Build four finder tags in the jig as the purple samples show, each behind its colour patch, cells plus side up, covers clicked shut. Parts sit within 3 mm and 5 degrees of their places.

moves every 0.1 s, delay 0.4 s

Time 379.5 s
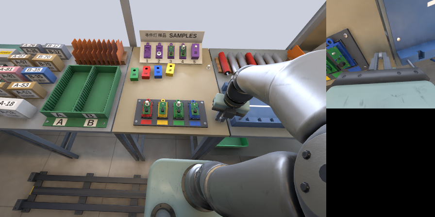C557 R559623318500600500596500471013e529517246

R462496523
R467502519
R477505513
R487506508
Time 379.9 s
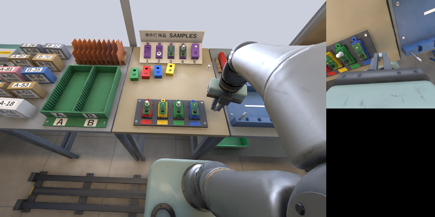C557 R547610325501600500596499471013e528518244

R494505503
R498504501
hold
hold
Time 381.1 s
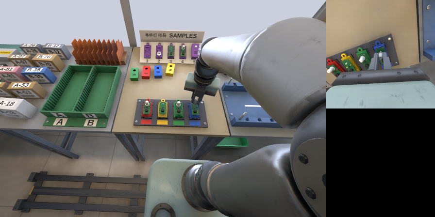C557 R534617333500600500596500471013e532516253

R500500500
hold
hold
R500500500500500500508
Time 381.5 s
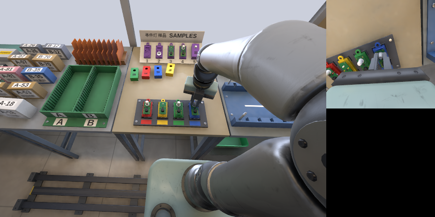C557 R534619333500600500596500471013e533516254

R500499500
hold
R500497500
R501489502
R503481506
R509481520500498500500
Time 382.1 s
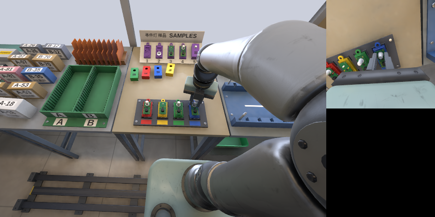C557 R534619333500600500596500471021e532516254

R516485535500496500500
R519490544500496500500
R520493545500496500500
R520497546500496500500
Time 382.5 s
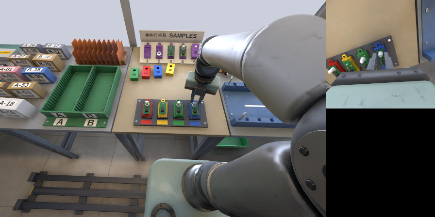C557 R536612337500600500596500472021e533516255

R520499546500496500500
R520500545500496500500
R520502545501496500500e523513540
R520504546501495500500
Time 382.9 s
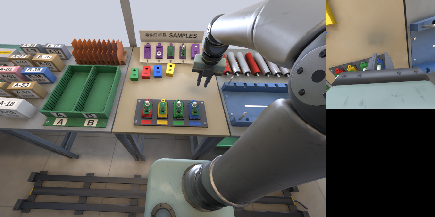C557 R544609357500600500598500478021e542517273

R521505546501496500500
R519508544500496500500
R519510542500496499500
R515513536501496499500
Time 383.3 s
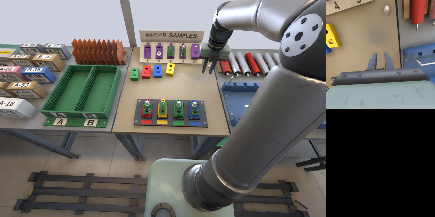C557 R553610377500600500599500485021e552523291

R511513528501495500500
R508512518501496500500
R505510510501496500500
R502506504
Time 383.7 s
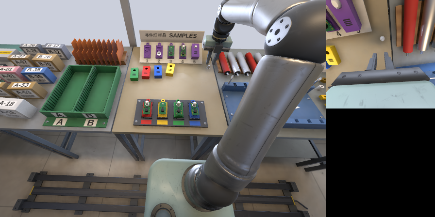C557 R561614395500600499600500491021e558532308

R501504502
hold
hold
hold
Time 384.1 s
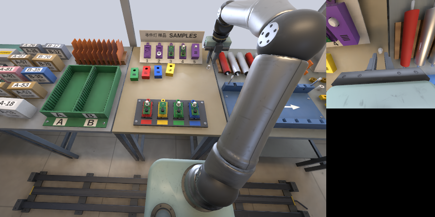C557 R564618401500600500600500497021e561537313

R499508499
R499516499
R499517499
R499514500
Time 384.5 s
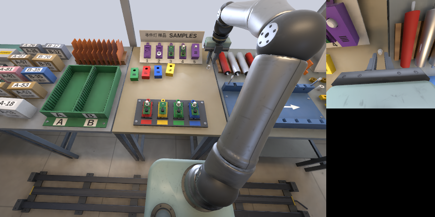C557 R564619401500600500600500497021e561537313

R500508500
R500503500
hold
R500500500500500500489
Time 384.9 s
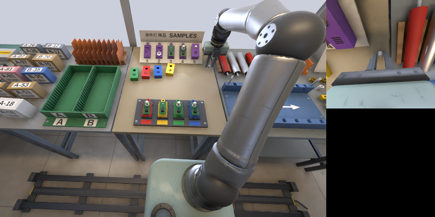C557 R563625401500600500600500497021e561538315

hold
hold
hold
hold
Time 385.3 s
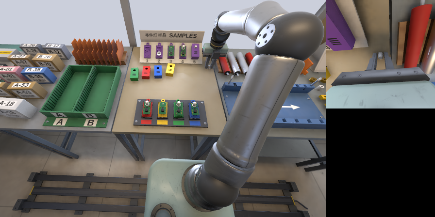C557 R563626400500600500600500497019e561538315

hold
R498488498
R494476495
R485469485
R476469475
R469473468
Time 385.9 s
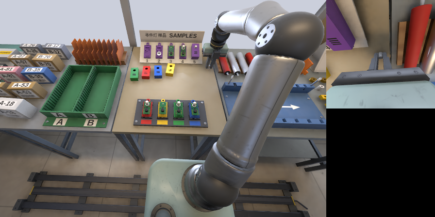C557 R563624400500600500600500497013e561537314

R466481465
R464486462
R463489461499500500500
R463493462
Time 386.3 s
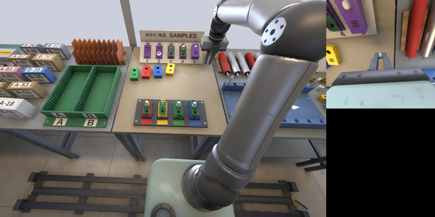C557 R554611390500600501600500497013e555529303

R463495462
R463497461
R462499461
R463500462
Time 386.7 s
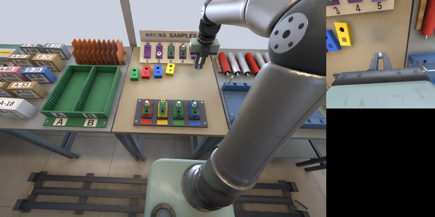C557 R537607373500600500600500497013e546521287

R463502461
R463504461
R464506463
R468508467
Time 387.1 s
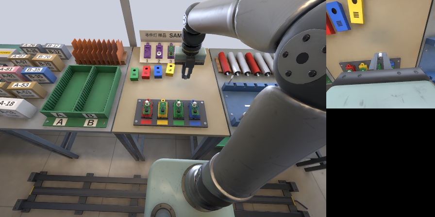C557 R521606356500600500600500497013e539517273

R474509473
R482508481
R489507489
R495505495
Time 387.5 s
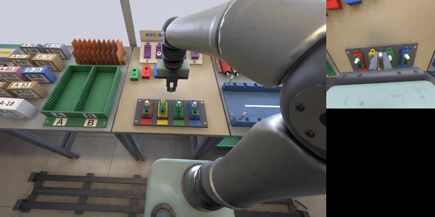C557 R505609340501600500600499497013e534516261

R499503499
hold
hold
R500500501
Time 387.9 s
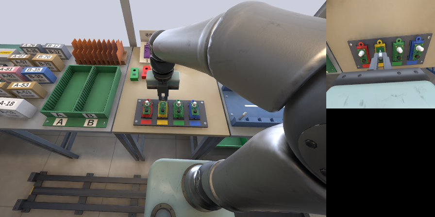C557 R500612334500600500600500497013e533516259

hold
R500502500
R500509499
R500516499
R500516499
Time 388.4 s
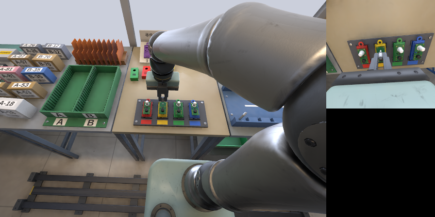C557 R500612334500600500600500497013e533516259

R500512500
R500507500
hold
hold
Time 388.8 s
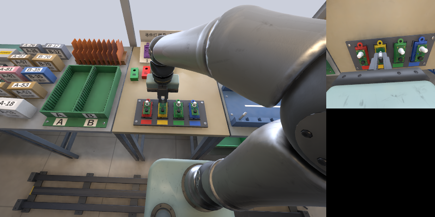C557 R500617334500600500600500497013e534516262

R500500500
hold
hold
R500499500500500500508
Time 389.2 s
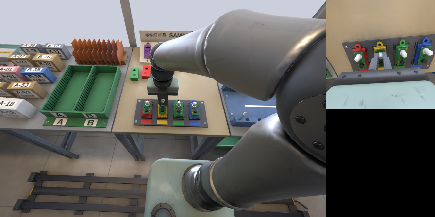C557 R500619334500600500600500497013e534516263

hold
R500499500
R500497500
R499489501
R498482505500500500526
R492481519
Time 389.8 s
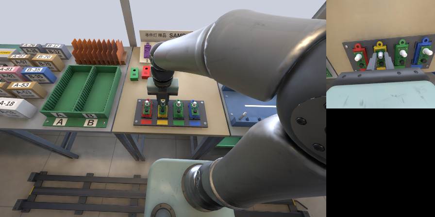C557 R500619334500600500600500497021e534516263

R487484534
R483489542
R482493544e509509552
R482498545
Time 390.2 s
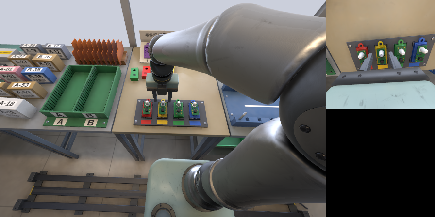C557 R498612338500600500600500497047e534516264

R483500545
R482503544
R482505545
R482508544
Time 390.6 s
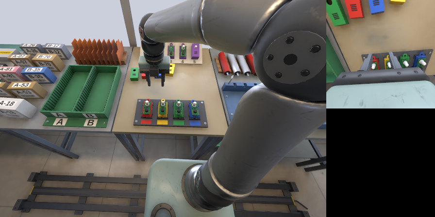C557 R491609357500600499600500497047e537520286

R483511541
R486513534
R490514526
R494513516
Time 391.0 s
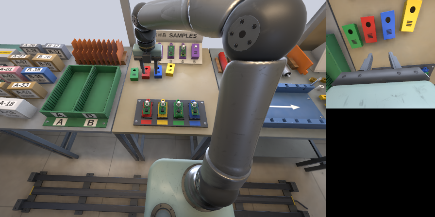C557 R483611377500600499600500497047e535529307

R496511508
R498506503
R500503501
R500501500
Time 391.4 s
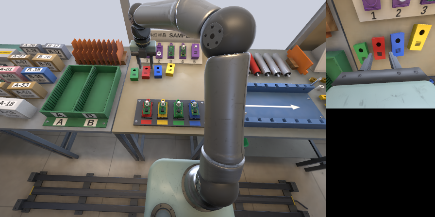C557 R478617388500600499600500497047e531538318

hold
hold
hold
R500509500
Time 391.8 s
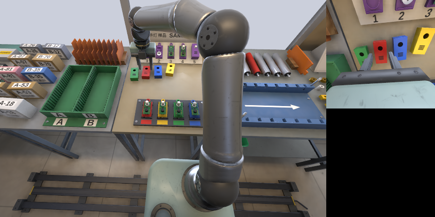C557 R477619389500600500600500497047e531539319

R500517499
R500518499
R500514499
R500508500
R500503500
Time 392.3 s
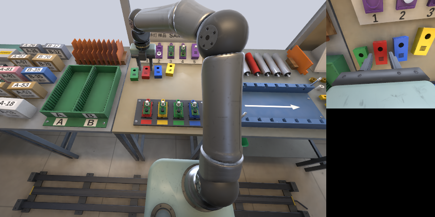C557 R477623389500600500600500497047e531539320

hold
R500500500500500500481
hold
hold
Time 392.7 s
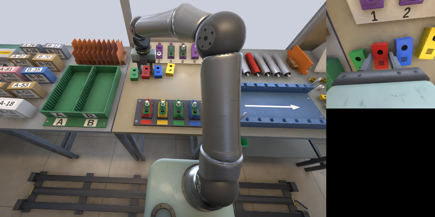C557 R477626389500600500600500497047e530540321

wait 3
R500490499e504498498
R501479496
R502470485
R502467473
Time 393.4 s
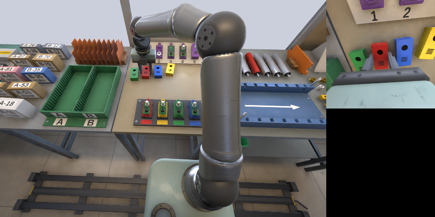C557 R477626389500600500600500497039e530540321

R503472463
R504480457
R504486453
R504490451
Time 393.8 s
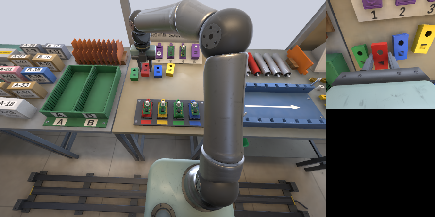C557 R478617384500600500600500497039e533534313

R505495451
R504498451
R504501452
R504504454
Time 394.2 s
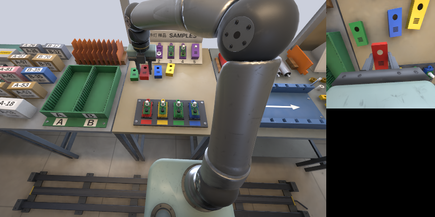C557 R479608365500600501600500497039e535523295

R503506460
R503507468
R502507478
R501507487
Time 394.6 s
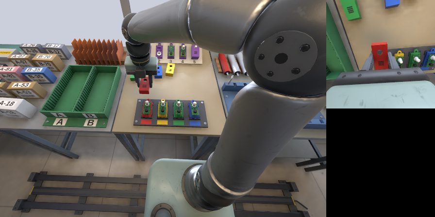C557 R481608343500600500600500497039e534517274

R501505495
R500503499
hold
hold
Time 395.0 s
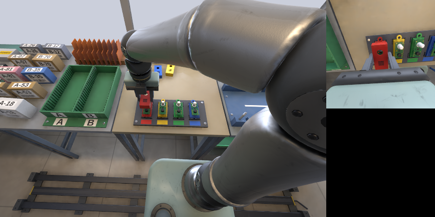C557 R482611331500600500600500497039e533516265

hold
R500509500
R500519499
R500519499
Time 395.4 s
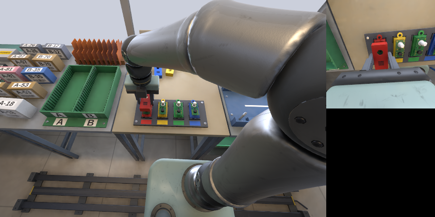C557 R483612330500600500600500497039e533516265

R500514500
R500512500
R500510500
R500510500
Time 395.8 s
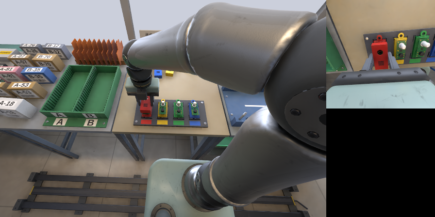C557 R483618330500600500600500497039e533517268

R500512500
R500513500
hold
hold
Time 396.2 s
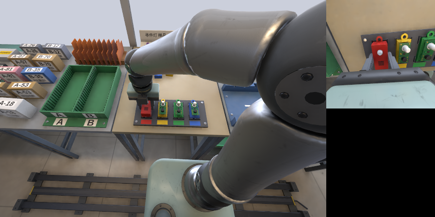C557 R482622330500600500600500497039e533517271

R500506500
R500502500
R500501500
R500501500500500500510
R500500500500500500508
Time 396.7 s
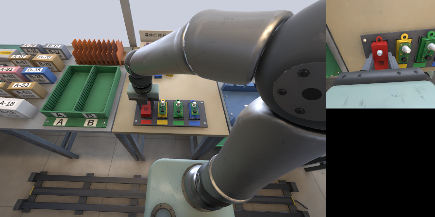C557 R482622330500600500600500497039e533517271

R500499500
R500498500
R500497501
R500489501
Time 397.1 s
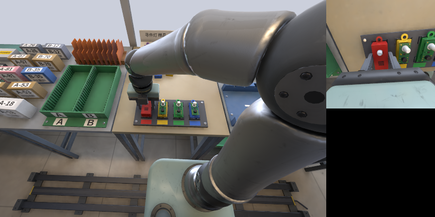C557 R483622330500600500600500497049e533517271

R499481503
R493479517500499500500
R488482533
R485488542500498500500
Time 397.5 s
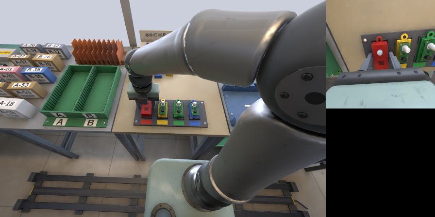C557 R483621330500600500600500497047e533517269

R484493544e503512550
R483497545500498500500
R484499546
R483502545500498500500
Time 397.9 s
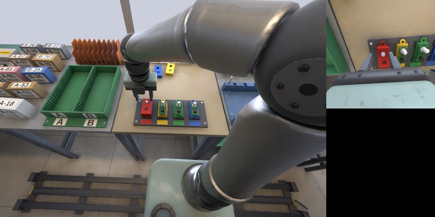C557 R479612340500600500600500498047e534519280

R483504545
R484506544501498501500
R484508542501498501500
R487510536501498500500
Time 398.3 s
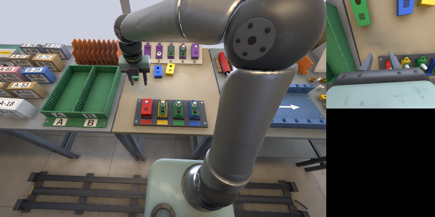C557 R472611360501600499600499501047e532527302

R489512528
R493510518500498500500
R497509510
R499506504
